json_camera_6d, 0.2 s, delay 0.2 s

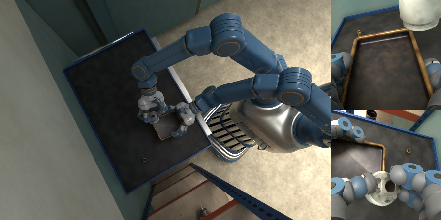R -45 28 946, 15 83 54, -84 39 -37, 20, tips 0 -22 107, 15 14 105, -17 26 110. L 24 58 1022, -79 52 32, -45 -85 27, 87, tips 0 56 116, 15 -51 118, -14 -58 117. Camera 1087, 1 -16 -99
{"right": {"position": [-0.045, 0.028, 0.946], "rotation": [0.520, 0.400, -0.754, -0.841, 0.392, -0.372], "gripper": 0.020, "thumb": [0.000, -0.022, 0.107], "index": [0.015, 0.014, 0.105], "middle": [-0.017, 0.026, 0.110]}, "left": {"position": [0.024, 0.058, 1.022], "rotation": [-0.409, -0.068, -0.910, -0.453, -0.850, 0.267], "gripper": 0.087, "thumb": [0.000, 0.056, 0.116], "index": [0.015, -0.051, 0.118], "middle": [-0.014, -0.058, 0.117]}}

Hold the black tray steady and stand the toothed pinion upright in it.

{"right": {"position": [-0.016, 0.061, 0.965], "rotation": [0.551, 0.366, -0.750, -0.814, 0.437, -0.384], "gripper": 0.005, "thumb": [0.000, -0.014, 0.102], "index": [0.015, 0.015, 0.105], "middle": [-0.012, 0.011, 0.102]}, "left": {"position": [0.024, 0.058, 1.023], "rotation": [-0.406, -0.066, -0.911, -0.454, -0.851, 0.264], "gripper": 0.072, "thumb": [0.000, 0.051, 0.117], "index": [0.015, -0.050, 0.118], "middle": [-0.015, -0.050, 0.118]}}
